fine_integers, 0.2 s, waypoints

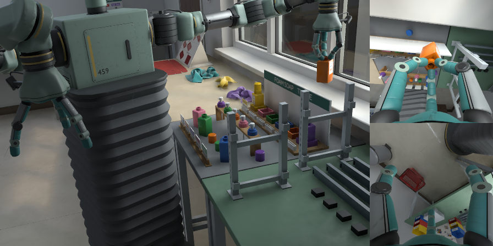R 436 -284 334, 0 0 -100, 0 100 0, 142, tips 0 -82 147, 71 41 147, -71 41 147. L 357 692 313, 0 0 -100, 96 29 0, 16, tips 0 16 146, 15 -8 146, -14 -8 147. Base. Camera 1179 -420 620, -79 48 -37, 55 83 -9
43638,-28424,33410,2,-31396,7,14210,0,-8183,14668,7068,4080,14675,-7071,4080,14674,35711,69222,31275,18764,25174,43,1637,0,1618,14595,1451,-837,14636,-1370,-751,14663,0,0,0

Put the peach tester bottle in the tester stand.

43615,-28399,33411,1,-31406,-13,14210,0,-8180,14669,7067,4079,14675,-7068,4079,14675,33991,67352,32797,24886,19131,12,201,0,366,14018,-136,71,13743,323,151,13667,3,-1,-5
